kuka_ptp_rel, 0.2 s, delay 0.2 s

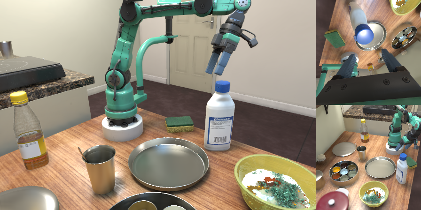R joints -21 18 86 -19 109 161, 301 56 249, -20 -41 -89, 62 -75 21, 59. Camera 485 -524 396, -50 78 -39, 85 53 -2

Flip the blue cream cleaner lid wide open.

PTP_REL {A1 -0.19, A2 1.49, A3 -0.79, A4 0.17, A5 -0.03, A6 0.61}
